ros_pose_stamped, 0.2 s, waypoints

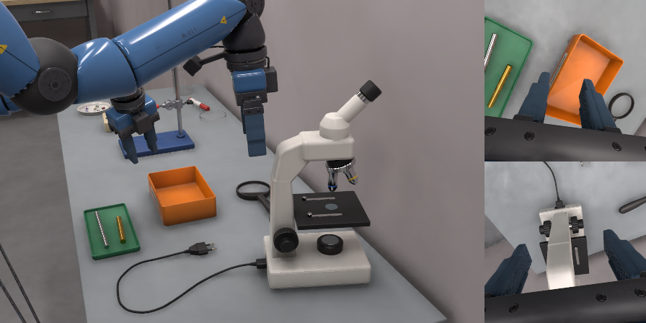R 573 74 1064, 7 0 -100, 1 100 0, 94. L 354 329 945, 8 29 -95, 82 52 23, 40. Base. Camera 487 -797 1411, 7 91 -41, 100 -9 -3
right_pose: {position: {x: 0.5732, y: 0.0739, z: 1.0642}, orientation: {x: 0.004, y: 0.999, z: -0.002, w: 0.035}}
right_gripper: {position: 0.0940}
left_pose: {position: {x: 0.3540, y: 0.3288, z: 0.9452}, orientation: {x: -0.467, y: -0.871, z: -0.150, w: 0.034}}
left_gripper: {position: 0.0399}
base: {forward: 0.0000, left: 0.0000, turn_left: 0.000}

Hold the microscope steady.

right_pose: {position: {x: 0.5820, y: 0.0717, z: 1.0680}, orientation: {x: 0.004, y: 0.999, z: -0.001, w: 0.042}}
left_pose: {position: {x: 0.3667, y: 0.3092, z: 0.9408}, orientation: {x: -0.534, y: -0.829, z: -0.163, w: 0.034}}
base: {forward: 0.0000, left: 0.0001, turn_left: 0.000}
